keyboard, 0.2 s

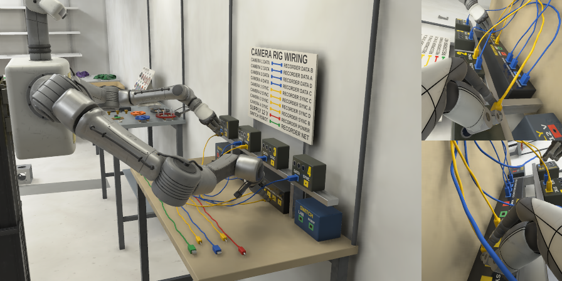R 195 609 1442, 60 76 25, -35 -4 94, 1, tips 16 38 133, 17 61 135, 7 49 68, -11 47 60. L 33 482 1876, 61 77 20, -36 4 93, 1, tips 17 -39 134, 17 -63 136, 7 -48 67, -11 -47 60. Base. Camera 652, 0 27 96, 100 0 0

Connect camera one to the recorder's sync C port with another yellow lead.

R> d3 w1 x1 L> d3 r1 w1 x1 thumb 0 -2 -1 index 0 2 -1
